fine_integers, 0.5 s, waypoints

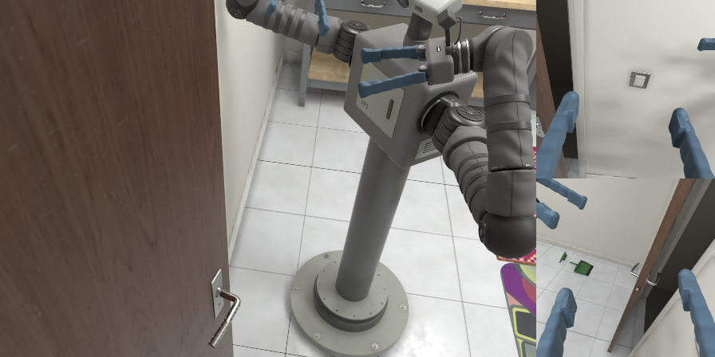R 348 -59 1432, 48 80 -36, 86 -34 38, 124. L 326 186 1426, 76 -57 -32, -59 -80 1, 111. Camera 879 833 1936, -33 -63 -71, -90 44 3
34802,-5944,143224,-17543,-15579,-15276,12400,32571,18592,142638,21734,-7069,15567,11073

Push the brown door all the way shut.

34813,-5920,143211,-17547,-15583,-15269,12400,42924,25024,136118,23294,-6996,14348,4296
